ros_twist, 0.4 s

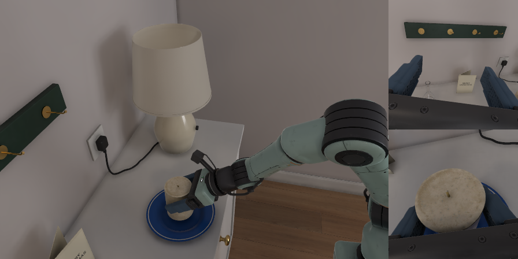R 459 -169 83, 83 2 -56, 2 -100 0, 80. L 344 270 402, 96 -29 -7, -29 -95 -10, 94. Camera 245 363 751, 22 -76 -61, -97 -25 -3

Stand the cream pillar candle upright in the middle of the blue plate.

right_twist: {linear: {x: 0.000, y: -0.002, z: -0.023}, angular: {x: 0.00, y: 0.00, z: 0.00}}
right_gripper: {position: 0.070}
left_twist: {linear: {x: 0.000, y: 0.000, z: 0.000}, angular: {x: 0.00, y: 0.00, z: 0.00}}
left_gripper: {position: 0.094}
